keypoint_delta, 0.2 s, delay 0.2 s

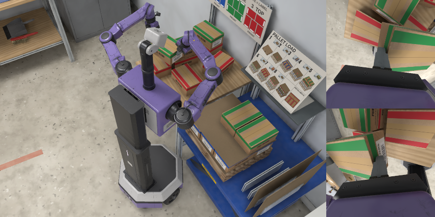R 83 1399 1508, -29 91 30, 63 42 -65, 0. L -78 1399 1673, 19 97 -18, 68 -26 -69, 0. Base. Camera 1705, -1 80 60, 100 2 0

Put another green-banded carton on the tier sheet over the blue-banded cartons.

R595497460491508466498505474 L549503388530492507517498502 B500500500
